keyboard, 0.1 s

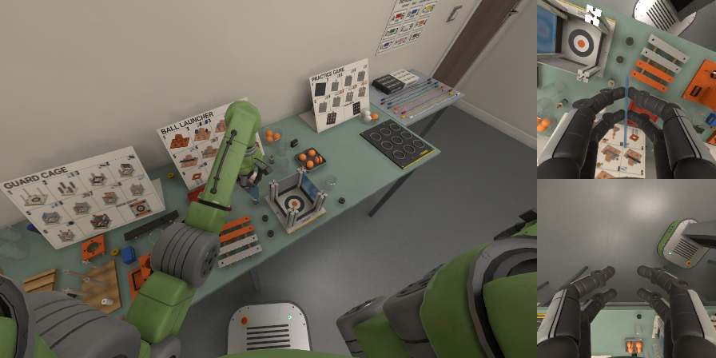R 597 534 163, 0 100 0, -85 0 -53, 29, tips 19 -23 146, 18 23 147, -18 23 147, -18 -23 147. L -63 561 393, -1 100 0, -68 -1 -74, 0, tips 19 6 146, 18 -7 146, -18 -7 146, -18 6 146. Base. Camera 832, 0 81 58, 100 0 0

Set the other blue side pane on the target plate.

L> d30 r2 w3 e3
